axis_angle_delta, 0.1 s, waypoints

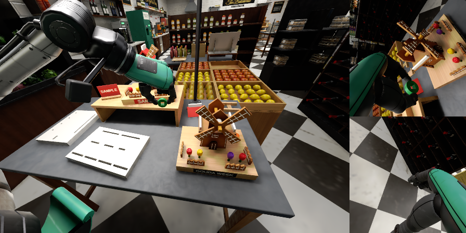R 278 -487 293, 1 0 -100, 78 -62 1, 96, tips 15 -12 123, 21 106 124, 4 106 125, -13 107 122, -28 104 102. L 402 203 281, 41 20 -89, -43 91 1, 14, tips 15 -26 124, 15 -64 125, 7 -45 63, -10 -43 56, -22 -42 50. Base. Head 25 30. Camera 154 38 452, 70 37 -62, 42 -91 -7

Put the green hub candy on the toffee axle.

right position: 0.0 -0.1 0.0; rotation: -0.70 0.68 0.23 0.2
left position: -0.2 -6.5 -1.3; rotation: -0.06 -0.03 -1.00 7.0; gripper: 0.0; thumb: 0.1 -1.0 -0.2; index: 0.2 1.1 -0.3; ring: -0.1 0.0 0.0; little: 0.1 0.1 0.1
base: 0.0 0.0 0.0
head: -0.2 0.0
